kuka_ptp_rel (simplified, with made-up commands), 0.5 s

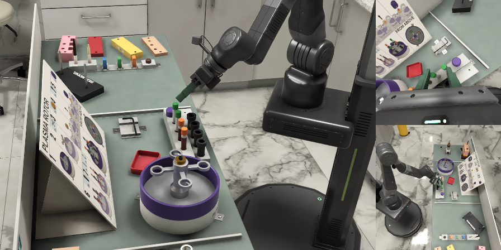R joints -63 25 117 -77 26 -46, 377 374 147, 61 23 -76, 4 -97 -26, 41. Torso joints 449. Base. Camera -34 1623 932, 25 -79 -56, -95 -32 4

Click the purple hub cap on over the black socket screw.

PTP_REL {A1 16.45, A2 0.50, A3 7.92, A4 -53.93, A5 -3.14, A6 19.29}
